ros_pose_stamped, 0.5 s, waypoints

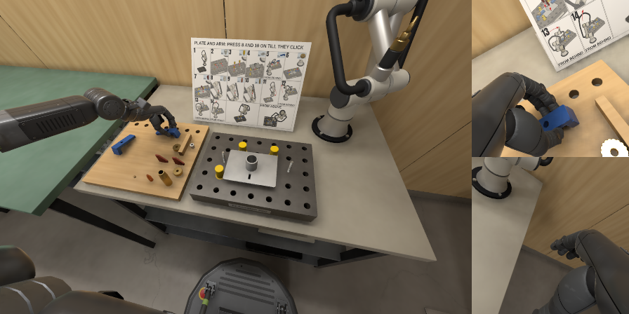R 348 -421 242, 0 0 -100, 99 -17 0, 96, tips 15 -12 123, 21 106 124, 4 106 125, -13 107 122, -28 104 102. L 552 372 47, -1 -26 -97, -100 3 0, 19, tips 15 -31 124, 24 -65 125, 6 -65 125, -10 -40 63, -21 -39 57. Base. Head 12 44. Camera 153 17 494, 58 15 -80, 20 -98 -3
right_pose: {position: {x: 0.3480, y: -0.4212, z: 0.2416}, orientation: {x: 0.765, y: 0.643, z: 0.000, w: 0.001}}
right_gripper: {position: 0.0960}
right_thumb: {thumb_x: 0.0150, thumb_y: -0.0120, thumb_z: 0.1231}
right_index: {index_x: 0.0211, index_y: 0.1056, index_z: 0.1242}
right_middle: {middle_x: 0.0040, middle_y: 0.1063, middle_z: 0.1253}
right_ring: {ring_x: -0.0125, ring_y: 0.1067, ring_z: 0.1216}
right_little: {little_x: -0.0281, little_y: 0.1044, little_z: 0.1022}
left_pose: {position: {x: 0.5518, y: 0.3719, z: 0.0474}, orientation: {x: 0.689, y: -0.713, z: 0.090, w: 0.095}}
left_gripper: {position: 0.0193}
left_thumb: {thumb_x: 0.0151, thumb_y: -0.0309, thumb_z: 0.1241}
left_index: {index_x: 0.0240, index_y: -0.0651, index_z: 0.1254}
left_middle: {middle_x: 0.0060, middle_y: -0.0653, middle_z: 0.1250}
left_ring: {ring_x: -0.0101, ring_y: -0.0401, ring_z: 0.0634}
left_little: {little_x: -0.0214, little_y: -0.0393, little_z: 0.0573}
base: {forward: 0.0000, left: 0.0000, turn_left: 0.000}
head: {pan: 0.209, tilt: 0.767}

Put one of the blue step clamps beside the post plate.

right_pose: {position: {x: 0.3484, y: -0.4210, z: 0.2415}, orientation: {x: 0.765, y: 0.643, z: 0.000, w: 0.001}}
right_thumb: {thumb_x: 0.0149, thumb_y: -0.0120, thumb_z: 0.1231}
left_pose: {position: {x: 0.5518, y: 0.3672, z: 0.1253}, orientation: {x: 0.689, y: -0.714, z: 0.089, w: 0.089}}
left_gripper: {position: 0.0041}
left_thumb: {thumb_x: 0.0181, thumb_y: -0.0609, thumb_z: 0.1121}
left_index: {index_x: 0.0220, index_y: -0.0500, index_z: 0.1203}
left_middle: {middle_x: 0.0051, middle_y: -0.0512, middle_z: 0.1190}
left_ring: {ring_x: -0.0100, ring_y: -0.0401, ring_z: 0.0587}
left_little: {little_x: -0.0209, little_y: -0.0395, little_z: 0.0540}
